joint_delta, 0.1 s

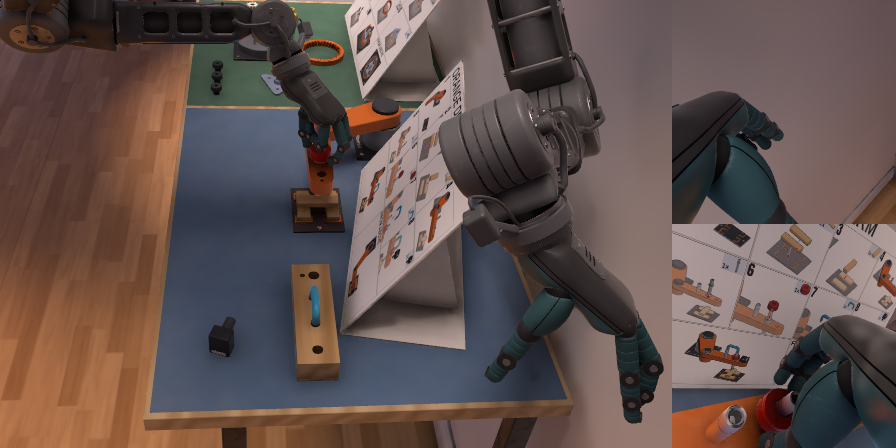R joints -27 22 -93 110 -58 -66 54, -80 91 899, 0 0 -100, 70 72 0, 44, tips 15 17 124, 24 77 125, 7 76 125, -10 40 65. L joints 30 19 -28 105 -9 -109 91, 585 240 1116, 26 -9 -96, -37 -93 -1, 96, tips 15 12 123, 21 -106 124, 4 -106 125, -13 -107 122. Torso joints 529. Camera 957 -28 1628, -75 11 -65, 9 99 7

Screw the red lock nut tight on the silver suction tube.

R618532454559728568232501t500500500i500500500m500500500r500500501 L499500500500500501500500 T501
